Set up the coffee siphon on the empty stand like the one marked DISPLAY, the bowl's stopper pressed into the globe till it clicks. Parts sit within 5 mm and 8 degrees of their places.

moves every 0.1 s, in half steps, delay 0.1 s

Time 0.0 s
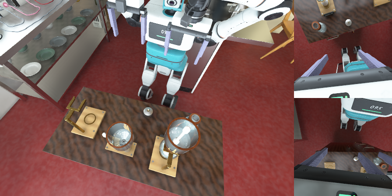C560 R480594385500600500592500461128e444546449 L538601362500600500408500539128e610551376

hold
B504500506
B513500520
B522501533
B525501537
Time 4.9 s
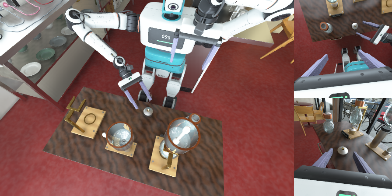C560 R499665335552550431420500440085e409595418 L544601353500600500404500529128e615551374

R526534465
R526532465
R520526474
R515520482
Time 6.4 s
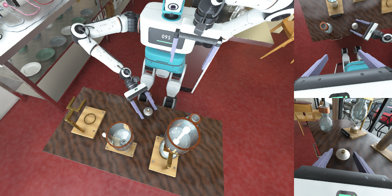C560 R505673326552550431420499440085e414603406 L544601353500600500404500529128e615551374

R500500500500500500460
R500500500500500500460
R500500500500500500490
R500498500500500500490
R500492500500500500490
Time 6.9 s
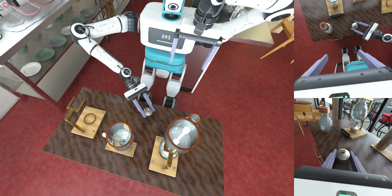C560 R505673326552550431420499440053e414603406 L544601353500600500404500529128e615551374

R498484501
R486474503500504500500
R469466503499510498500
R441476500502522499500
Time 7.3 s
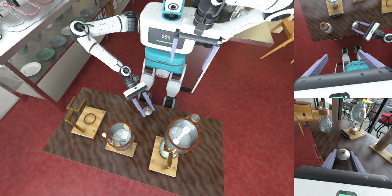C560 R503669326550550429419500442053e413599409 L544601353500600500404500529128e615551374

R415492499502530499500
R397502497500536500500
R386506496500538500500
R386502501500538500500e470532560
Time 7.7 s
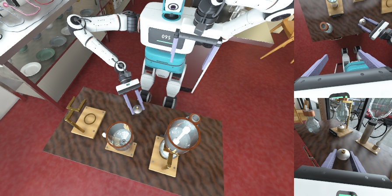C560 R483667326532550420407500463053e407599420 L544601353500600500404500529128e615551374

R384494503500538500500e472530563
R384490510500538500500e476524564
R387484511498538501500e482516557
R386482513501540502500e487510552
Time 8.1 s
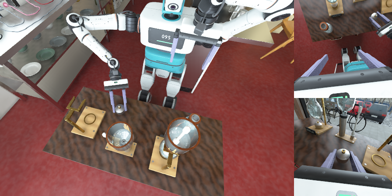C560 R457666327508550414400501491053e401605434 L544601353500600500404500529128e615551374

R388480513500540500500e493502541
R392482507500536500500
R401484502500534500500
R430490500500526500500
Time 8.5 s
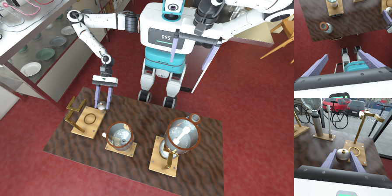C560 R433662329483550415402501520053e400605442 L544601353500600500404500529128e614551375

R461496497501516502500
R480498497
R490498497498502501500
R496500499498502501500
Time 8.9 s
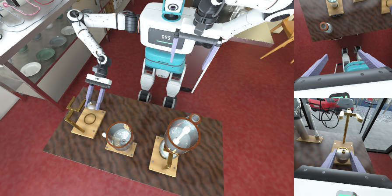C560 R424661328474550418405500530053e400605442 L544601353500600500404500529128e614551375

hold
hold
R502498499
hold
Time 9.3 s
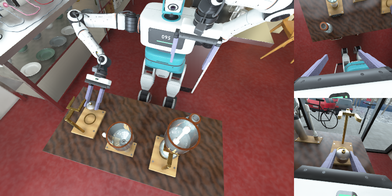C560 R424661328473550418405500531053e400605442 L544601353500600500404500529128e614551375

hold
R497504491
R494508477
R488514460
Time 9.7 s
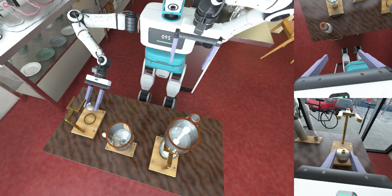C560 R423662326473550417405500531053e400605440 L544601353500600500404500529128e614551375

R484518448
R486520450
R490520459
R492520477
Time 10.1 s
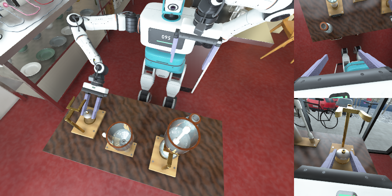C560 R420666315473550418405500531053e402605431 L544601353500600500404500529128e614551375

R497518491
R499514498
R500510500
Re501496497
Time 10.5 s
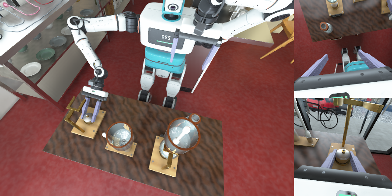C560 R420670314473550417405500531053e402607429 L544601353500600500404500529128e614551375

hold
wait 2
R501500502500500500532
hold
hold
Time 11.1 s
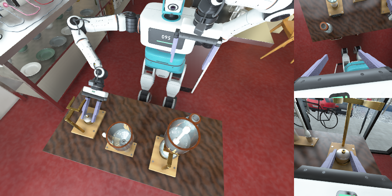C560 R420670314473550417405500531053e402606429 L544601353500600500404500529128e614551375

hold
hold
hold
R502498506
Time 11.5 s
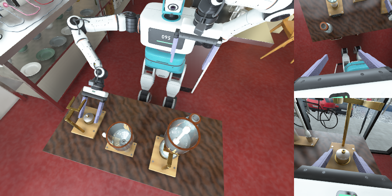C560 R420670314473550417405500531085e402606429 L544601353500600500404500529128e614551375

R505492515
R511484530
R517476547
R533472544500494500500
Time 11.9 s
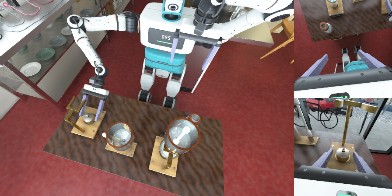C560 R422667319473550417405500531085e401606434 L544601353500600500404500529128e614551375

R554470525499486498500
R577472502499478498500
R597474480500470500500e510480469
R607472468498466501500e511474460
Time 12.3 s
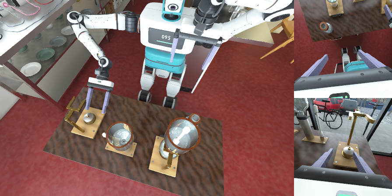C560 R436661323484550415402501518085e401603434 L544601353500600500404500529128e614551374

R610472469497466499500
R611472473499464498500
R613472477499464498500
R614472480497464499500
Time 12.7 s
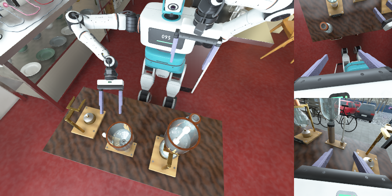C560 R460655317508549413400501491085e405598424 L544601353500600500404500529128e614551374

R614470485497464499500
R615470489497464499500
R614472493497464499500
R612470494497464499500
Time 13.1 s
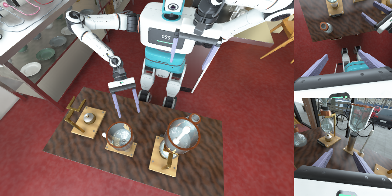C560 R486648313532547418407501465085e411592414 L544601353500600500404500529128e614551374

R614470497499464498500
R613472502499466498500
R612474504497466499500
R615474506497464499500
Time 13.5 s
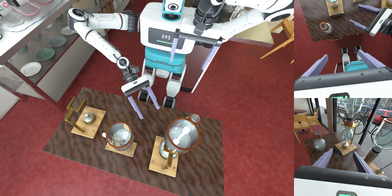C560 R512642313553546429419501441085e422584404 L544601353500600500404500529128e614551374

R613476508497464499500
R611482507497466499500
R605490503497468499500
R587498499498472501500
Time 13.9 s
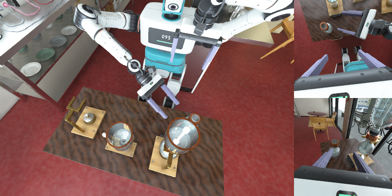C560 R537637315571545445438501421085e439576394 L544601353500600500404500529128e614551374

R557502499500482500500
R531502497499490498500
R512502498
R504500501500498500500
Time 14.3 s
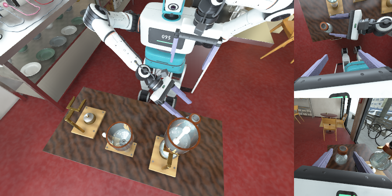C560 R548638314577544454449500414085e446575390 L544601353500600500404500529128e614551374

hold
hold
hold
R510508492
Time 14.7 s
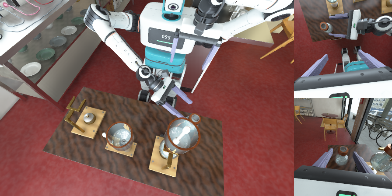C560 R549638314577544455449500414085e447575391 L544601353500600500404500529128e615551374

R522516486
R536526476
R546532469
R545530471
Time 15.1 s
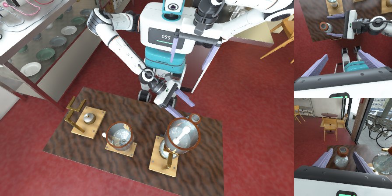C560 R555642310577545455449501414085e454580385 L544601353500600500404500529128e614551374

R537522478
R522514486497502499500
R510508492
R503502497
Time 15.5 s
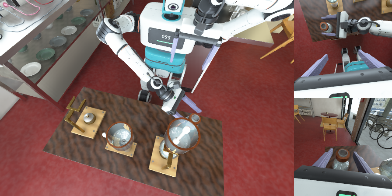C560 R562647306577544454449500414085e458585381 L544601353500600500404500529128e614551374

R502500499
hold
hold
R500500500500500500460
R500500500500500500460
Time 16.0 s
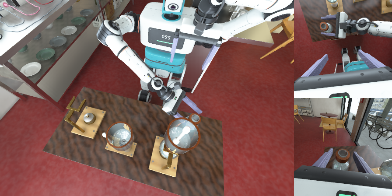C560 R562647306577544454449500414085e459585381 L544601353500600500404500529128e615551374

R500500500500500500460
R500500500500500500460
R500500500500500500460
R500500500500500500490
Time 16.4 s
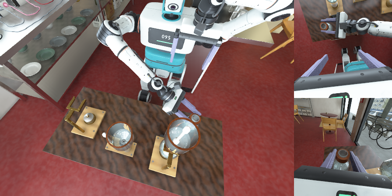C560 R562647306577544454449500414055e459585381 L544601353500600500404500529128e615551374

R500500500500500500490
R499494498501500502490
R496488499
R482476502500506500500
R459470504500512500500
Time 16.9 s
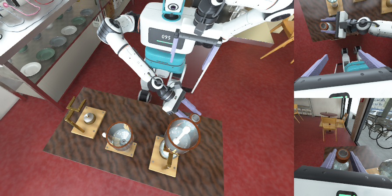C560 R560644306576545452447500415055e458582383 L544601353500600500404500529128e615551374

R432470505500518500500
R411476506502524499500
R399482509500528500500
R395486510500528500500e413512542
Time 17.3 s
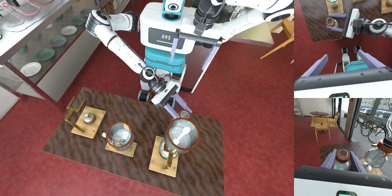C560 R542639307566545440433500426055e443579390 L544601353500600500404500529128e615551374

R393488511500528500500
R391490511500528500500
R394488513500528500500
R395488514500530500500
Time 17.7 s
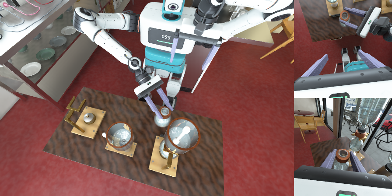C560 R518636310551545427418500443055e426581401 L544601353500600500404500529128e615551374

R393490517500530500500
R392488518500530500500
R392488520500530500500
R393488521500530500500
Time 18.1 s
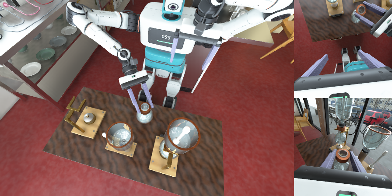C560 R494634314533544417407500463055e415582415 L544601353500600500404500529128e615551374

R394490523500530500500
R394488523500530500500
R392486526500530500500
R393486528500530500500
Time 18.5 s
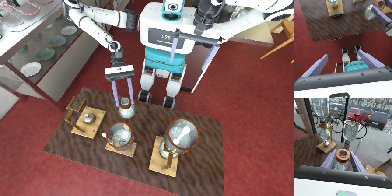C560 R470631320513544411401500485055e407584429 L544601353500600500404500529128e615551374

R394486530500530500500
R394486531501530502500
R394484531500530500500e480534558
R394484531500530500500
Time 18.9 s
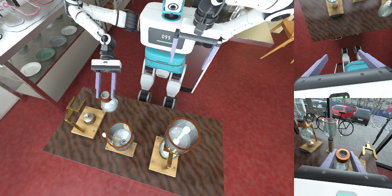C560 R447628327493544411400500508055e402589444 L544601353500600500404500529128e615551374

R399486526500528500500
R409484520500526500500
R434488511501520502500
R461492503501512502500
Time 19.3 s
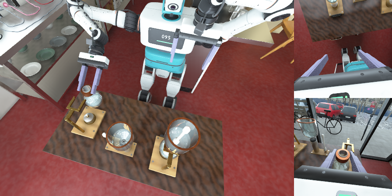C560 R427625331477545414403500526055e401594451 L544601353500600500404500529128e615551374

R481496500
R491496499498502501500
hold
R500500500
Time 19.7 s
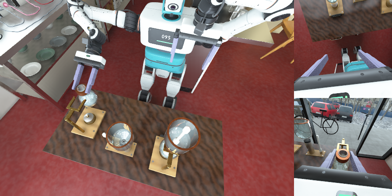C560 R424624331474544414404499529055e401595452 L544601353500600500404500529128e615551374

hold
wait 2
R499500492
R496500482
R492500473
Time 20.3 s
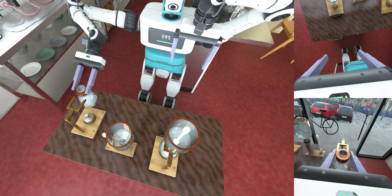C560 R424625329474544414404499529055e401594450 L544601353500600500404500529128e615551374

R490500465
R490502461
R491500463e510478469
R490498467e510480473
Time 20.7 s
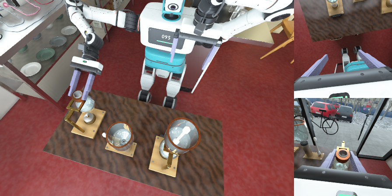C560 R422625321474544414404499529055e402590444 L544601353500600500404500529128e615551374

R491498469e506490476
R492502473
R495502480
R498500488
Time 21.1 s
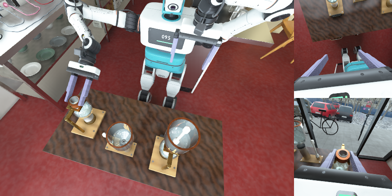C560 R420625315474544414404499529055e403589439 L544601353500600500404500529128e614551374

R499502496
hold
hold
R500502500502500499540
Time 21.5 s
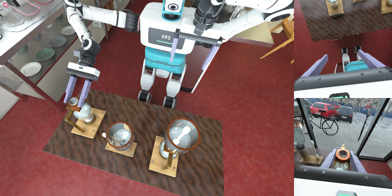C560 R420625315474544414404499529055e403589439 L544601353500600500404500529128e614551374

R500502500502500499540
R500502500500500500540
R500502500500500500540
R500500500500500500540
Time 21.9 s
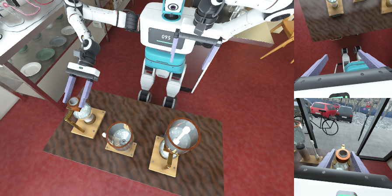C560 R420626315474544414404500529087e403589439 L544601353500600500404500529128e614551374

R500500500500500500531
hold
hold
hold
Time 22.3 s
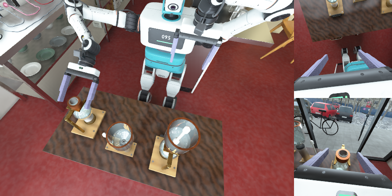C560 R420626315474544414404499529118e403589439 L544601353500600500404500529128e614551374

hold
R501496504
R503492514
R509486526
R517476536
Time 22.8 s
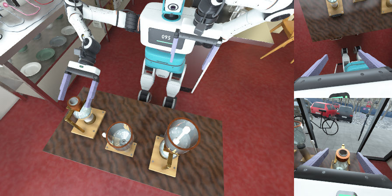C560 R421624318474544414404500529118e403589442 L544601353500600500404500529128e614551374

R535472532504496499500
R554474515506490500500
R571480491506484500500
R587484471508478499500e523458458
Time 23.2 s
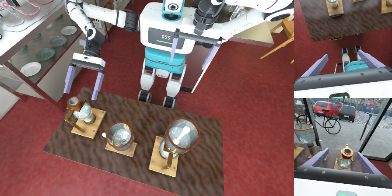C560 R432618321480547414402499522118e404586442 L544601353500600500404500529128e614551374

R596488459510476499500
R600492458510476499500
R597496457510476499500
R593498452510476499500
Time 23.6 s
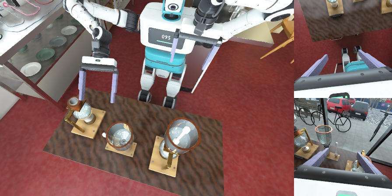C560 R454617312496554416400499504118e411577428 L544601353500600500404500529128e614551375

R587500447510476499500e543476436
R578506444508478499500e542484438
R557508452506482498500e532496448
R535506466504488499500
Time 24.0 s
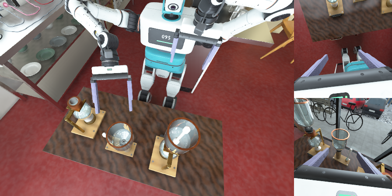C560 R471618300510560421401500487118e420573415 L544601353500600500404500529128e614551375

R516502479502494499500
R507502491
hold
hold
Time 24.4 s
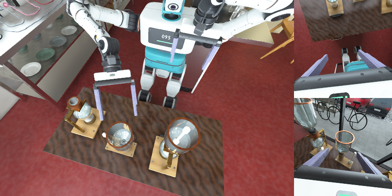C560 R474618297512561422401500485118e422574412 L544601353500600500404500529128e615551374

R498500501500498500500
hold
hold
hold
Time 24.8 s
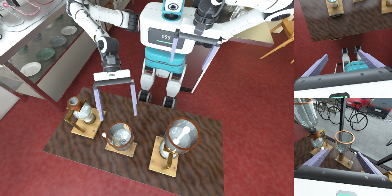C560 R473618297513561422401500484118e422574412 L544601353500600500404500529128e615551374

R502504489
R503510473
R507516455
R510518439
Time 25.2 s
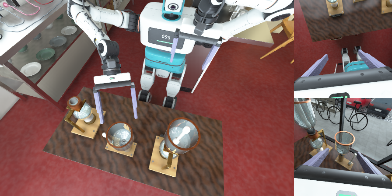C560 R474620292513561422401500484118e424576407 L544601353500600500404500529128e615551374

R512520432498500501500
R511520435
R508518446e533514463
R505512460
